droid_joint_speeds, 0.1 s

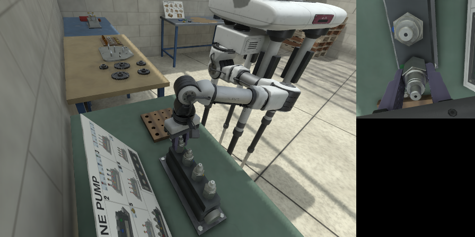R joints -91 96 80 108 81 98 66, 618 283 139, 0 0 -100, 99 10 0, 32. Torso joints 584. Base. Camera 843 625 596, -40 -66 -64, -88 46 8

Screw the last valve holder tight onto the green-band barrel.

[-0.02, -0.10, -0.08, 0.03, 0.06, 0.09, 2.02, 0.82, 0.000, 0.000, 0.000, 0.00]
